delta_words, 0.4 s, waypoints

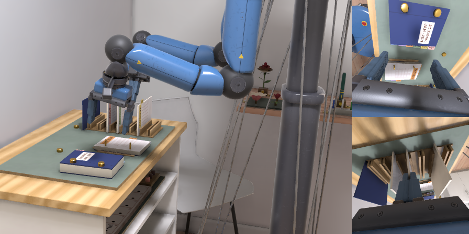R -139 447 1787, -12 87 -49, 97 -1 -26, 4. L -171 420 1378, -14 97 19, -95 -19 25, 94. Base. Camera 1412, 1 27 96, 100 -4 0

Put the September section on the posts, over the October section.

R left 3 up 90 near 34 tipnear 12 cw 11 tipright 6 close 4 L right 0 B500500500
